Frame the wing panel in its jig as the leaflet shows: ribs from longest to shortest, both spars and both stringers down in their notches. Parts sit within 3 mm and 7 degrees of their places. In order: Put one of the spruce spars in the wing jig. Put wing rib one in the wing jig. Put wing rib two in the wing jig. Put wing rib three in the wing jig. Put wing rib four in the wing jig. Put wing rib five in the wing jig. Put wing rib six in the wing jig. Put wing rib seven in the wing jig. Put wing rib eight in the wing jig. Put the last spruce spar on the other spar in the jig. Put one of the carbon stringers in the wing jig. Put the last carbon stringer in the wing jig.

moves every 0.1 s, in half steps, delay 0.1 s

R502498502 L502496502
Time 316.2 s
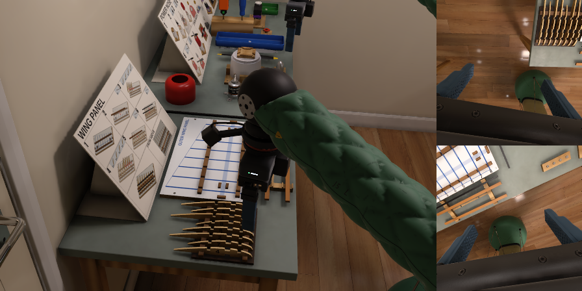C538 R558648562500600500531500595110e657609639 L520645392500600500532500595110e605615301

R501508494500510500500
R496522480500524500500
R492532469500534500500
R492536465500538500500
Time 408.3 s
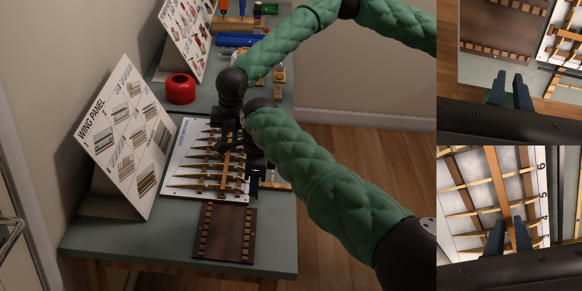C538 R513712519500600500599500489017e606627600 L525695453500600500511500599014e569613336

R590470490
R596494491
R580522492e519506525
R556540494
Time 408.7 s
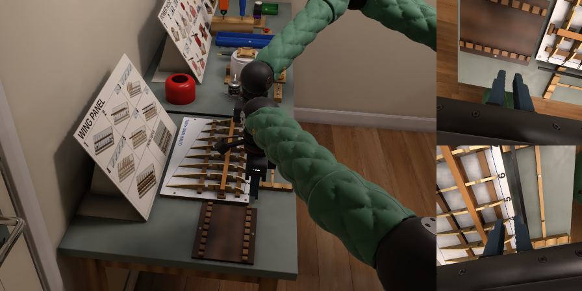C538 R531708517499600500599501489017e612622608 L526695453500600500511500599014e569613336

R528540497
R512534500
R502518502
R502504502
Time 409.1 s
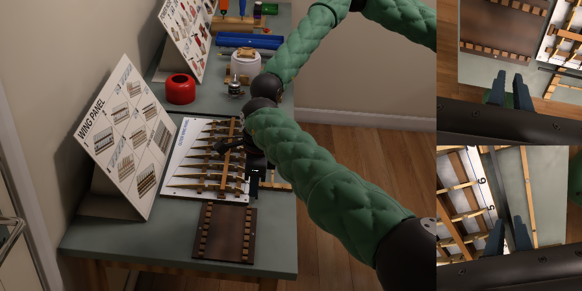C538 R535716516500600500599500489017e613625610 L525695452500600500511500599014e569614336

hold
hold
R502508500
R502520500
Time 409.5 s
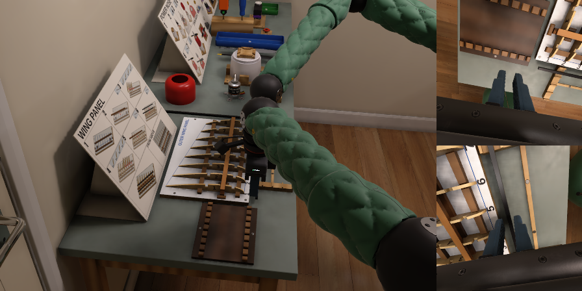C538 R536716516500600500599500489017e613625610 L526695453500600500511500599014e569613336

R502522502500502500500
R502516502
R502510502
R502506500
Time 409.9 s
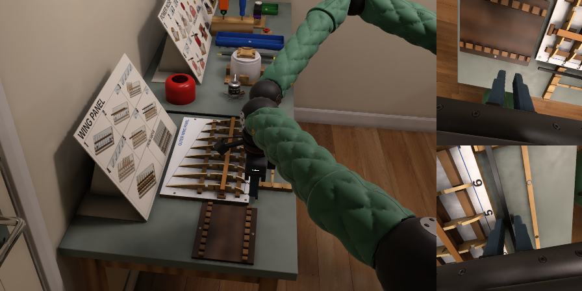C538 R536721516500600500599500488017e613628610 L525695453500600500511500599014e569614336

hold
hold
R502496502500500500483
hold
hold
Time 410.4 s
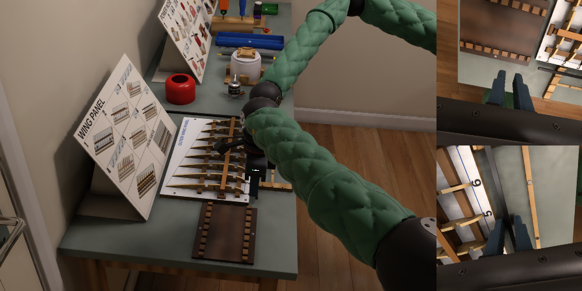C538 R536722516500600500599500488017e612628609 L525695453500600500511500599014e569614336

hold
hold
hold
R502476502
R500454502
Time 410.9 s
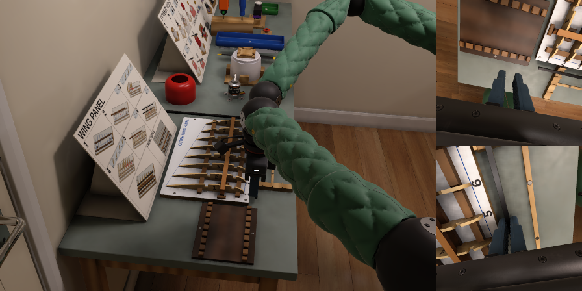C538 R536721516501600500599499488006e612628609 L525695453500600500511500599014e569614336

R488432502e501474494
R474428505e496474487
R442444506e479492471
R419472511e464514460
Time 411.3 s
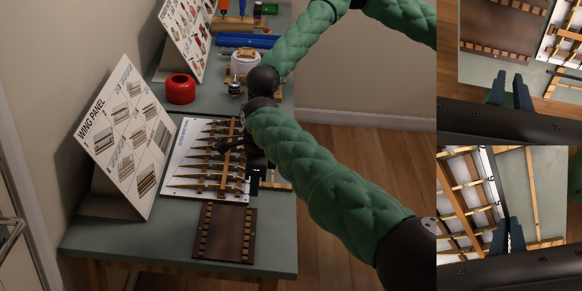C538 R531708517500600500599500488006e613622609 L526695452500600500511500599014e569613336

R403492513e457522451
R405498513
R413504512
R423510512
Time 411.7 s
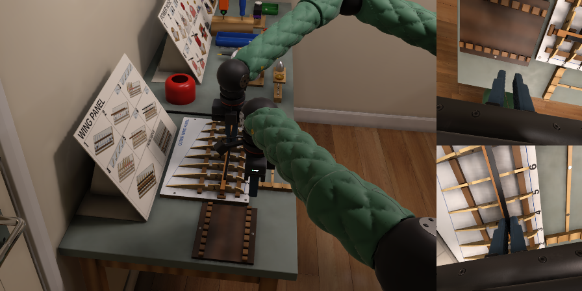C538 R511707519501600500599499488006e607624601 L525695453500600500511500599014e569613336

R449522509
R470530505
R488530502
R498524502
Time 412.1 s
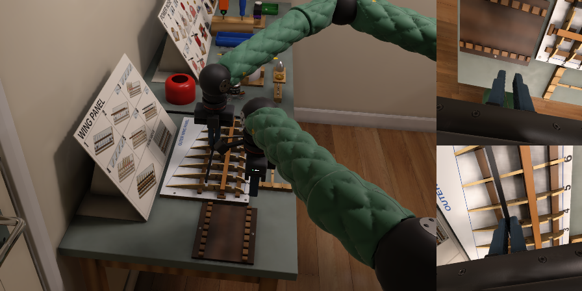C538 R501712520501600500599499488006e601629594 L525695453500600500511500599014e569613336

hold
R504500501
hold
hold
R502502500
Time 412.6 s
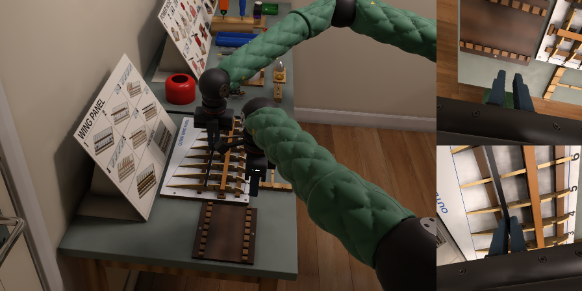C538 R501715520500600500599500488006e601631594 L526695453500600500511500599014e569613336

R502508500
R502510502
R502508502
R502510502500500502500
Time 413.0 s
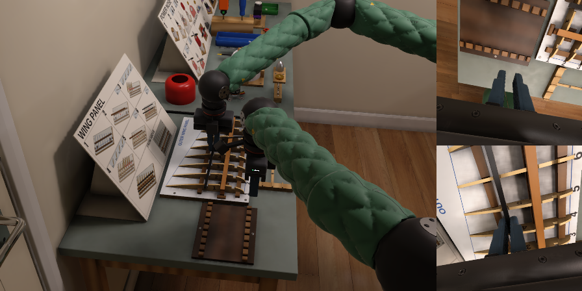C538 R501716520500600500599499488006e600632594 L525695452500600500511500599014e569613336

R502512502
hold
hold
hold
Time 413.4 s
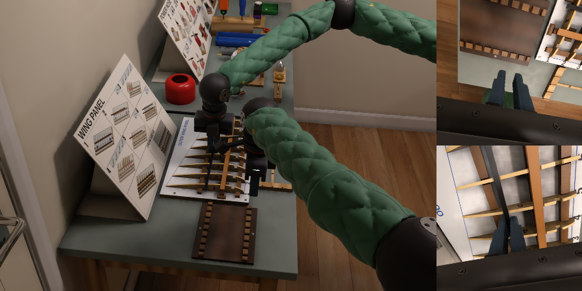C538 R501718520500600501599500488006e600633594 L525695453500600500511500599014e569613336

hold
hold
hold
R504500499498500500511
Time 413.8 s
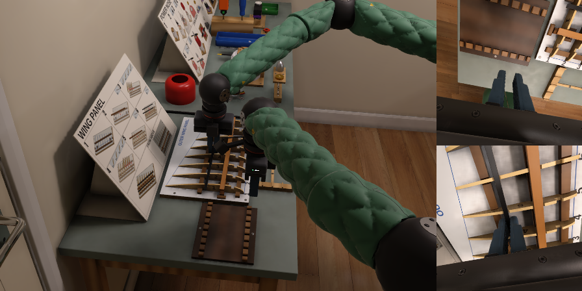C538 R501718520500600501599500488006e600633594 L525695453500600500511500599014e569613336

hold
hold
hold
hold
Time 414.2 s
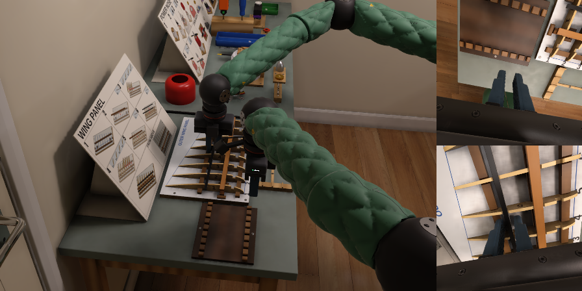C538 R501719520500600500599500488017e600633594 L525695453500600500511500599014e569613336

hold
R502474502
R503452504
R500442512500510500500e499480492
R500448524500520500500
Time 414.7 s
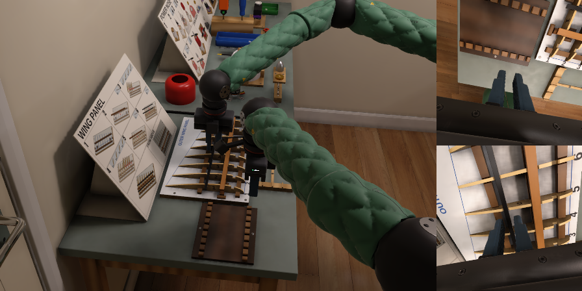C538 R501714520500600500599500488017e601631595 L525695453500600500511500599014e569613336

R501464538500528500500
R500480547500534500500
R499490551500538500500
R499494553500538500500
